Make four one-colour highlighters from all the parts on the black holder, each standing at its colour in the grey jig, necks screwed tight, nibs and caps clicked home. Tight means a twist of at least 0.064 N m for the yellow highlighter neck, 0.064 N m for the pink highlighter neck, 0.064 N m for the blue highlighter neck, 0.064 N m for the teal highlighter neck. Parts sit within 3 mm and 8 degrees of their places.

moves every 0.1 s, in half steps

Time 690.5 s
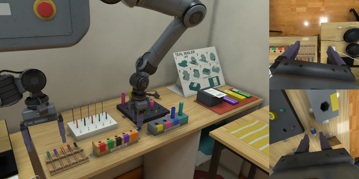C524 R504645477500600500540500408036e550514468 L430615393515597481408507463094e357569341

R500504500500474500500
hold
R500500500500500500500
hold
R500502500
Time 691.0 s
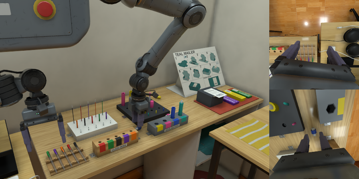C524 R504646477500600500555500417036e550515468 L430615393515597481408507463094e357569341

R500514500500498500500
R500528500500494500500
R500534498
R500534500e487526505
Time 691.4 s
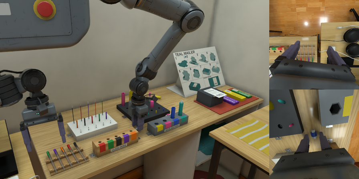C524 R504652477500600500558500418036e549519468 L430615393515597481408507463094e357569341

R500524500
R499510502
hold
hold
R500500500500500500475
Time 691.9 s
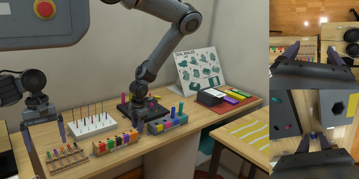C524 R504654477500600500558500418036e547521469 L430615393515597481408507463094e357569341

hold
hold
hold
hold
hold
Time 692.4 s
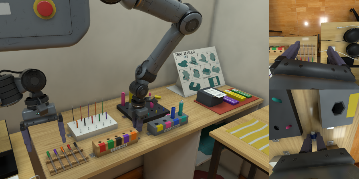C524 R504654477500600500558500418019e547521469 L430615393515597481408507463094e357569341

hold
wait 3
R500468500
R502440501502504500500
R513440511519528504500
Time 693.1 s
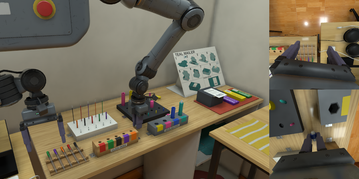C524 R504649477500600501557501418019e549516469 L430615393515597481408507463094e357569341

R522454513537552508500
R534464513544560514500
R541468519546562520500
R551470523547562524500
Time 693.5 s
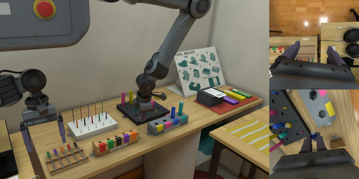C524 R511639480497595531516531406019e553506466 L430615393515597481408507463094e357569341

R556472522548560530500
R560470521550558536500
R562466520551556543500
R565466522551554550500
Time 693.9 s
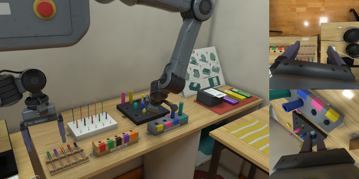C524 R522633485496580560471557423019e554512461 L430615393515597481408507463094e357569341

R564466520552550555500
R555468516545540553500
R540476511535528543500e499546445
R531482509529520536500e506532429
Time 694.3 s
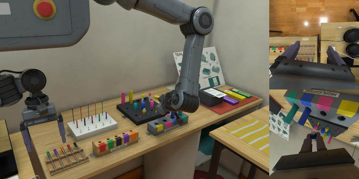C524 R534626489494552585428556460019e554524451 L430615393515597481408507463094e357569341

R532482505526516533500e507524418
R537480508531516542500e498532404
R544478514541518558500e478558382
R544484512544516566500e451586378
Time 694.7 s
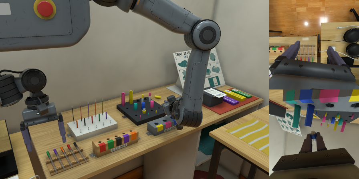C524 R543621492493524597406531485019e552533429 L430615394515597481408507463094e357569341

R534496506541510562500e422604397
R519508504530506546500e419594435
R506516501e448554469
R500510502
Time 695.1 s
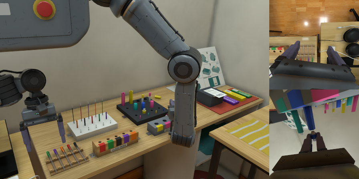C524 R548622492494501600400500494019e538550414 L429615393515597481408507463094e357569341

R502504501500500500500
hold
hold
hold
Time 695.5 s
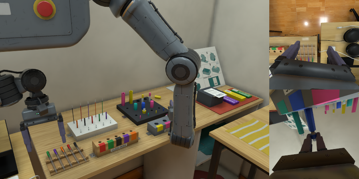C524 R548623492494501600400500494019e537551413 L430615393515597481408507463094e357569341

hold
hold
hold
R500502500500500502500
R500506500e489510490
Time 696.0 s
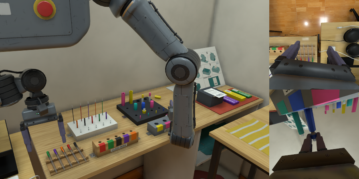C524 R548623492494501600400500494019e537551414 L430615393515597481408507463094e357569341

R500510500e485516489
R500510498e488510495
hold
hold
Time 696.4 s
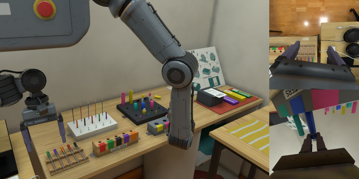C524 R548624492494500600400500494019e535553412 L430615393515597481408507463094e357569341

hold
R500500500500500500514
hold
hold
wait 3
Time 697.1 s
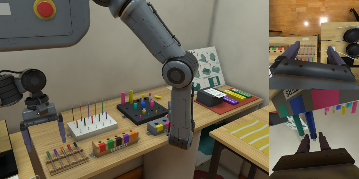C524 R548624492494500600400500494033e535553412 L430615393515597481408507463094e357569341

hold
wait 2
R500480500
R500458500e539454483
R502444500e543440471
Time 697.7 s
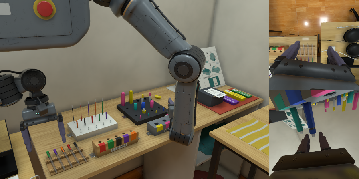C524 R549618492494500600400500494033e539548410 L430615394515597481408507463094e357569341

R500444500499498494500e541436472
R500464502490496465500e542432480
R501484504482494434500e548426505
R499494504478490417500
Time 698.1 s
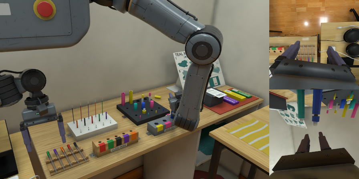C524 R548612492493512599406532489033e549533407 L430615393515597481408507463094e357569341

R499498506475486413500
R499500506476482417500e546426600
R499500504477478421500e535434631
R499496506477474421500e519440639
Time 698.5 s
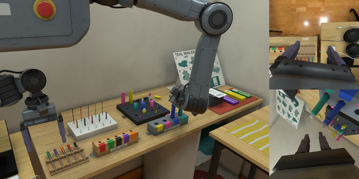C524 R548611493493535593445577467033e559517428 L430615394515597481408507463094e357569341

R497498507475468422500e501446644
R499500506475462422500e488450632
R501500506475456422500
R500504502474452424500
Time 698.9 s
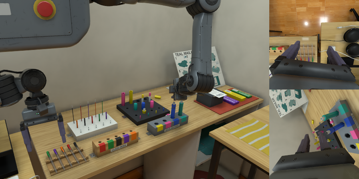C524 R548611494494556582510583444033e557505456 L430615394515597481408507463094e357569341

R500506500472448426500e476448580
R500506500473444430500e475444561 Le500496500
R502508500474440434500
R503508497472434435500
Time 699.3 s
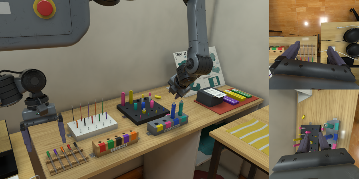C524 R548613494496574567571549450033e552493470 L430615393515597481408507463094e357569341

R501510496470432441500
R497512497471428447500e473452535
R499512494470426452500
R501512494471424455500
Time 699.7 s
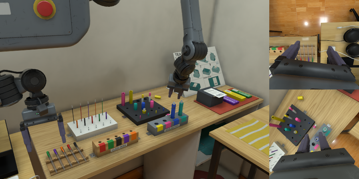C524 R548615493497589546600507493033e545482479 L430615393515597481408507463094e357569341

R499512494470422462500e470466530
R498512492469418466500e473470525
R501512494470416470500e478478520
R503512493470416476500e481484517
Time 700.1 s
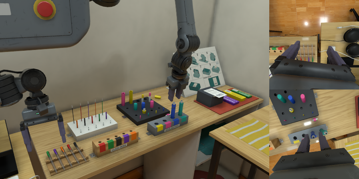C524 R548618492498597524583488554033e540477485 L430615393515597481408507463094e357569341

R500512492469416481500e485490514
R500512492470418487500e487496513
R501512494473424492500e497506505
R503526495481450496500e519520485
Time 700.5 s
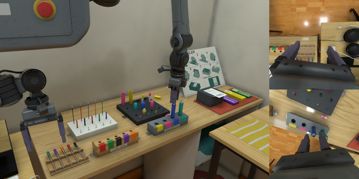C524 R549621490500600502538498593033e537476487 L430615394515597481408507463094e357569341

R501546498491480498478e538542468
R499540496
R500518498
R501502504
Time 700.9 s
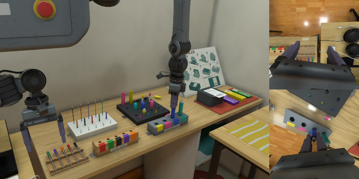C524 R549628490500600500534500594020e543482483 L430615393515597481408507463094e357569341

hold
hold
hold
hold
R500500502502546500500
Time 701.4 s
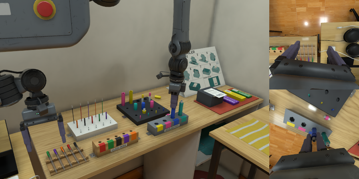C524 R549628490500600499538500592019e543482483 L430615393515597481408507463094e357569341

R500500502502594500500
R500500502502608500500
R500500502502608500500
R500500502502608500500
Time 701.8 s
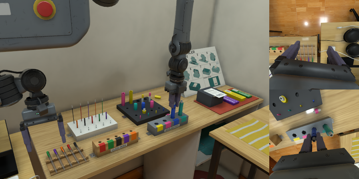C524 R549628490500600500594500535019e546483478 L430615393515597481408507463094e357569341

R500500502502610500500
R500500502502610500500
R500500502502608500500
R500500502500608500500
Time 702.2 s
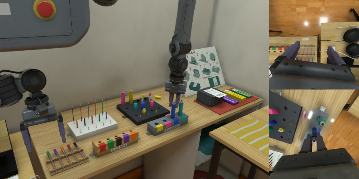C524 R549628490500600501593500464019e549483475 L430615393515597481408507463094e357569341

R500500502500610500500
R500500502500610500500
R500500500502608500500
R500500500502608500500
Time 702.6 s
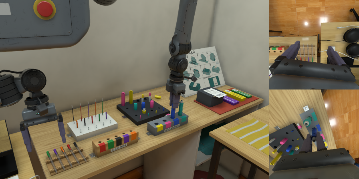C524 R549628490501600501526500403019e550484473 L430615393515597481408507463094e357569341

R500500502500610502500
R500500502500610502500
R500500502500608500500
R499500502500608500500
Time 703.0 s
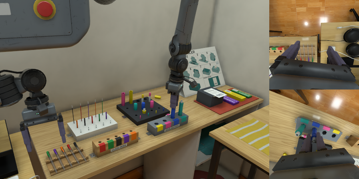C524 R549628490500600500446500416019e551485471 L430615393515597481408507463094e357569341

R500500502502610501500
R500500502502610501500
R500500502502608500500
R499500502500608500500
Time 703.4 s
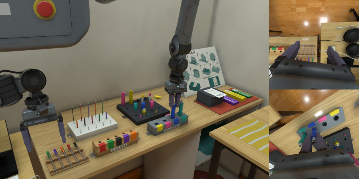C524 R549628490500600500401500483019e552485470 L430615393515597481408507463094e357569341

R500500502500610502500
R500500502502610501500
R500500502502600500510
R500500502500562500500
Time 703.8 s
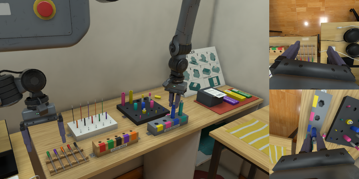C524 R549628490500600500414500551019e552485469 L430615393515597481408507463094e357569341

R500500502500522500500
hold
hold
hold
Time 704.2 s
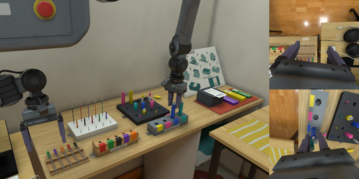C524 R549628491500600500420500560029e552486468 L430615393515597481408507463094e357569341

R500500498500492500500
R500500498500454500500
R500500500500412500500e494494510
R500500500500394500500
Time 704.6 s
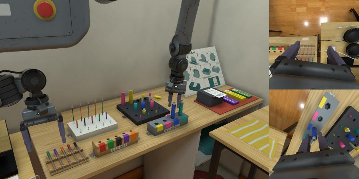C524 R549628490500600500404500529029e552485469 L430615393515597481408507463094e357569341

R500500498500392500500
R500500500500392500500
R500500500500390500500
R500500500501390498500
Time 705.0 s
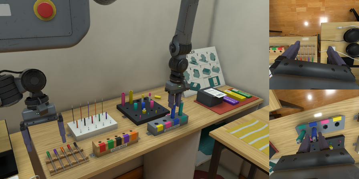C524 R549628490500600500420500440029e551485471 L430615393515597481408507463094e357569341

R500500500501392498500
R500500500500392500500
R500500500500390500500
R500500502500390498500
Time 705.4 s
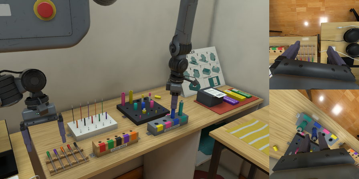C524 R549628490500600501491501400029e550484472 L430615393515597481408507463094e357569341

R500500500500392498500
R500500500500392500500
R500500500500392500500
R500500500500392498500
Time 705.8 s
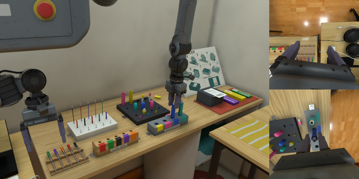C524 R549628490500600501567500426029e550484473 L430615393515597481408507463094e357569341

R500500500500390498500
R500500500500390500500
R500500500500392500500e490496517
R500500500500392500500
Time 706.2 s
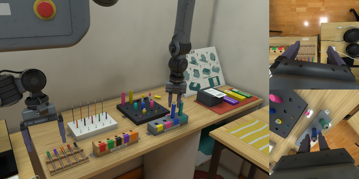C524 R549628490500600501600500500029e548483476 L430615393515597481408507463094e357569341

R500500500500390500500
R500500500500390500500
R500500500500392500500
R500500500500392498500
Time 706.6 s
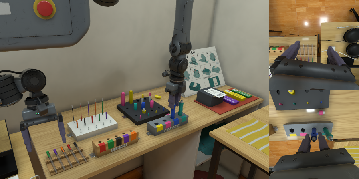C524 R549628490500600500567500574029e546483479 L430615393515597481408507463094e357569341

R500500500500398498482
R500500500500436500500
Re492500510
hold
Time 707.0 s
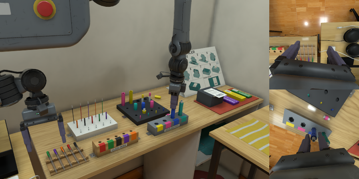C524 R549628490500600501534499594022e544483482 L430615393515597481408507463094e357569341

hold
hold
hold
hold
R500500498500546500500
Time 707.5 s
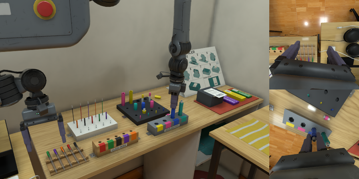C524 R549628490500600501534499594019e544483482 L430615393515597481408507463094e357569341

R498500499500592502500
R498500499500608502500
R498500500499608502500
R498500500499608502500
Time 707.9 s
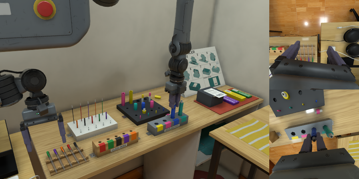C524 R549628490500600500590500544019e547483478 L430615393515597481408507463094e357569341

R498500500500608500500
R498500500500610500500
R500500500500610502500
R500500500500608502500
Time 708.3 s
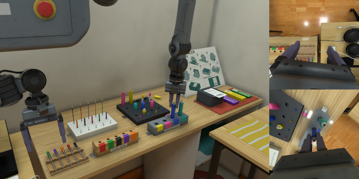C524 R549628490500600500593500463019e549484475 L430615393515597481408507463094e357569341

R499500502500608502500
R499502502500610500500
R500502500500610500500
R500500500500608502500
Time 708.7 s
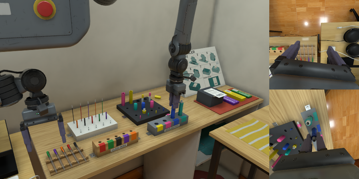C524 R549628490500600500535500406019e550485472 L430615393515597481408507463094e357569341

R500500500500608502500
R500500502500610500500
R500500500500610500500
R500500500500608500500
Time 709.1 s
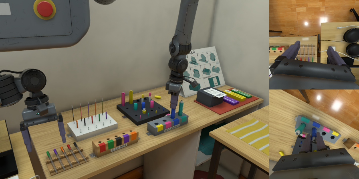C524 R549628490500600500455500411019e551485471 L430615393515597481408507463094e357569341

R500500500500608500500
R500500500500610500500
R500500500500610500500
R500500500500608500500
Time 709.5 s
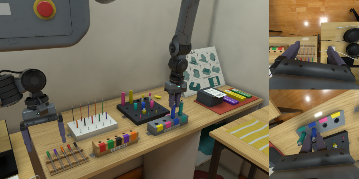C524 R549628490500600500407500464019e552485470 L430615393515597481408507463094e357569341

R500500500500608500500
R500500500500610500500
R500500500500602500510
R500500500500562500500
